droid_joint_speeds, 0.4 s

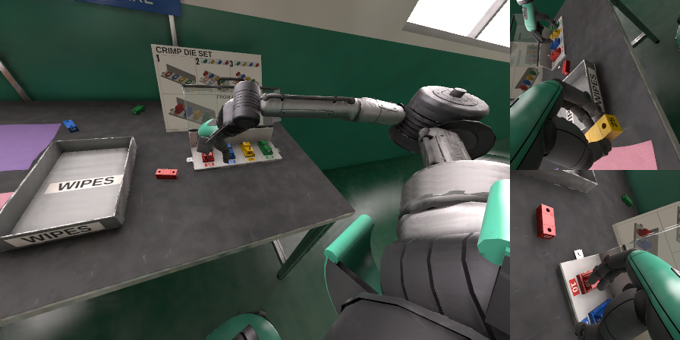R joints 126 70 -112 125 60 -62 39, 526 -233 85, 10 -24 -97, 94 35 1, 50, tips 15 14 125, 24 79 125, 7 79 125, -10 41 66, -22 39 60. L joints 60 81 -33 108 119 -80 -75, 468 301 134, 26 -2 -97, 9 100 0, 18, tips 17 -30 124, 24 -62 125, 6 -62 125, -11 -43 56, -22 -42 51. Torso joints 161. Base. Head -37 33. Camera 173 -54 406, 52 -51 -68, -59 -79 14

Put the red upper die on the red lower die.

[-0.03, -0.56, 0.02, -0.19, -0.09, -0.45, 0.89, 0.48, 0.000, 0.000, 0.000, 0.000, 0.000, 0.000, 0.000, 0.000, 0.000, 0.000, 0.000, 0.000, 0.000, 0.000, 0.000, 0.00, 0.00, 0.00, 0.00, 0.00, 0.00, 0.00, 0.98, 0.000, 0.000, 0.000, 0.000, 0.000, 0.000, 0.000, 0.000, 0.000, 0.000, 0.000, 0.000, 0.000, 0.000, 0.000, -0.002, 0.000, 0.000, 0.000, 0.00, 0.00]
